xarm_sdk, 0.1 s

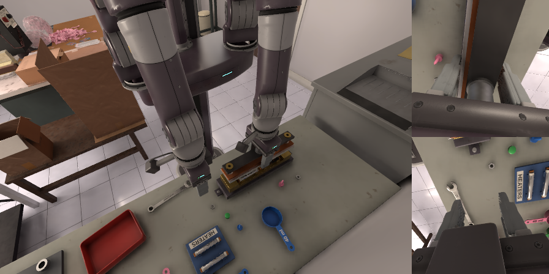R 390 -181 968, 0 0 -100, 100 -1 0, 55. L 390 38 918, 0 1 -100, -100 0 0, 56. Base. Camera 631 -238 1436, -60 25 -76, 48 87 -9
right.set_servo_cartesian([390.5, -181.2, 967.9, -180.0, 0.0, 89.5])
right.set_gripper_position(498)
left.set_servo_cartesian([389.7, 38.2, 918.4, -179.9, 0.6, -90.0])
left.set_gripper_position(504)
base.move(0.0, 0.0, 0.0)

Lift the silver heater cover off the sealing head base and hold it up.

right.set_servo_cartesian([390.6, -181.2, 967.6, -179.9, 0.1, 89.6])
left.set_servo_cartesian([390.7, 37.8, 947.7, -180.0, 0.6, -90.0])
left.set_gripper_position(411)
base.move(-0.2, 0.0, 0.0)
